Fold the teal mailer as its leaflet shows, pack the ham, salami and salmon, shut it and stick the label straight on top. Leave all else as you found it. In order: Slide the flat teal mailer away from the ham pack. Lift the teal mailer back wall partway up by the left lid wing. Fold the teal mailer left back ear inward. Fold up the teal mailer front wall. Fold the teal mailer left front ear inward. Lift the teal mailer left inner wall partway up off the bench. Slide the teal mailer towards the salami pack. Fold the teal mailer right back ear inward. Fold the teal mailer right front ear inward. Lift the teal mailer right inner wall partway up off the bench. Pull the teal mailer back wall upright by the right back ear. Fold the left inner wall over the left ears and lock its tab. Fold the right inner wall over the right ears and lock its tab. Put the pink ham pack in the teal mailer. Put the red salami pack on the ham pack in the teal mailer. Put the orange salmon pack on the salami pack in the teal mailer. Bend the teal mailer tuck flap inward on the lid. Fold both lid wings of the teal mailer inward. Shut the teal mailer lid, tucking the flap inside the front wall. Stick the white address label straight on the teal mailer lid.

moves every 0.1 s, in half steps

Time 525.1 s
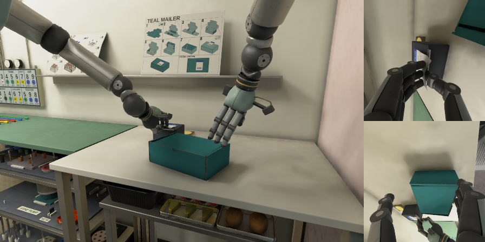C513 R537544414483593534437516424126t500425645i523574647m500574647r477574647e544437324 L476556480531550581482586453000t500505644i523494645m500491646r477495645e388471445

L494454494t500495498m500506498r500502500
L496438496t500497499r500501500
L497426500501500499500
L503418508508500497500t500496499r500501500e489474511
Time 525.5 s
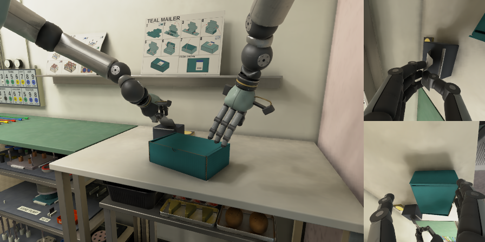C513 R537544414483593534437516424126t500425645i523574647m500574647r477574647e544437324 L476543480532549581482587454000t500505644i523495645m500491647r477497645e382469448

L503420514513500496500m500506497
L503450511510500496500
L500484503i500501500m500507497r500501500
Lm500508497
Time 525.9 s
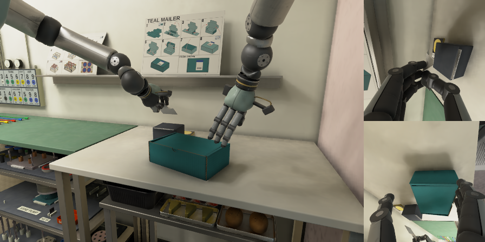C513 R537544414483593534437516424126t500425645i523574647m500574647r477574647e544437324 L477534482533544584484590459000t500504644i523495645m500490647r477497645e381464449

hold
hold
L497498497
R497496503 L497498477501502499500
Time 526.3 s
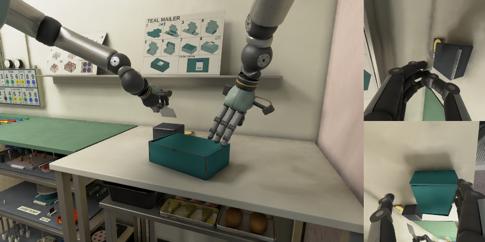C513 R537544414483593534437516424126t500425645i523574647m500574647r477574647e544437324 L477534481533544584484590459000t500504644i523496645m500491647r477498645e381464449

R500496508501502496500 L497498443504508499500
R499496513500502494500 L499498419506512497500
R500494514500502494500 L498498412506512497500
R501494516500502494500 L502498414506514497500
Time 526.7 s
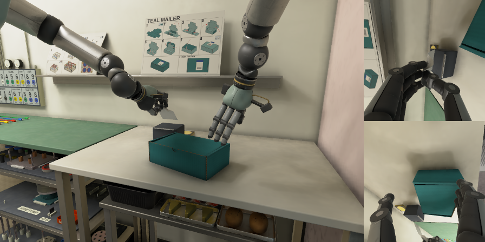C513 R537543417487593534437518425126t500425645i523574647m500574647r477574647e543437326 L477534464541540582483592464000t500504644i523496645m500491647r477498645e383463449

R501494513501502496500 L509498415507514496500
R501494513501502496500 L519500417507512496500
R503496514501502493500 L527500417506512497500
R501496516 L537502424506514497500
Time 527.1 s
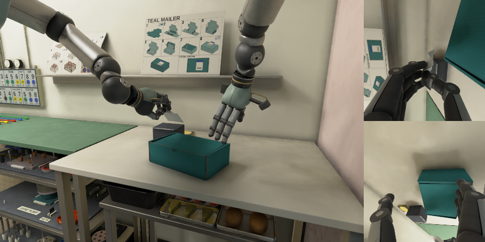C513 R538543420491593535437522426126t500425645i523574647m500574647r477574647e542436329 L482533446550535579482594470000t500504644i523496645m500491647r477498645e393461446

R500494514500500494500 L546504432506514497500m500509496
R499494513500502494500 L557504438504512496500
R500494514501502493500 L562508444503510497500
R500494514 L560520449503508500500
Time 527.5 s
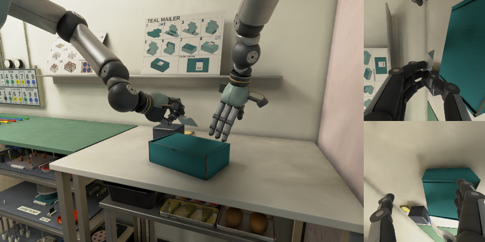C513 R539542423494593535437524426126t500425645i523574647m500574647r477574647e541436332 L495536433557531576481595475000t500505644i523496645m500491647r477498645e407463440

R500494514501502496500 L551536458
R499494516500502494500 L533544470
R499494516500502494500 L511542483
R499494516500502494500 L493538490494500503500
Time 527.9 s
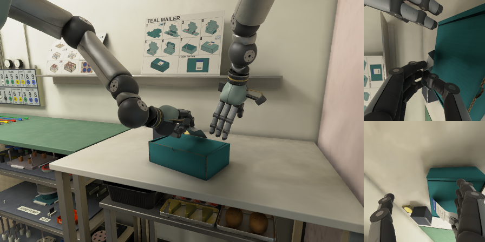C513 R539541427498593536437527427126t500425645i523574647m500574647r477574647e540436335 L502545427558532575480595475000t500505644i523496645m500491647r477498645e415469431

R497496514500502494500 L486532489483500511500
R497494514501502493500 L483530483476500518500e459540513
R499494516 L483526483472500520500e450550510
R499496510501500496500 L486518486477500517500
